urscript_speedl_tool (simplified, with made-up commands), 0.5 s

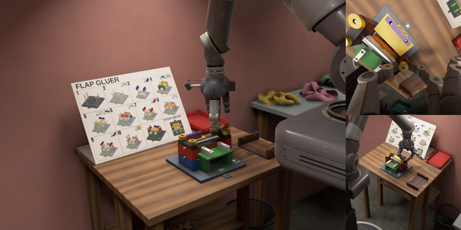R 129 428 1163, 0 100 0, 20 0 98, 24, tips 0 -25 176, 30 119 162, 0 23 178, -30 125 157. Base. Camera 547, -1 32 95, 100 4 0

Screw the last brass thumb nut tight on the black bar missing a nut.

speedl(in_tool([0.001, 0.000, 0.000, 0.00, 0.00, 0.75]), a=5)
rq_move(248)
set_thumb([0.000, 0.030, -0.011])
set_index([0.000, -0.008, 0.011])
set_middle([0.000, -0.043, -0.019])
set_ring([0.000, -0.015, 0.013])
set_base([0.000, 0.000, 0.000])
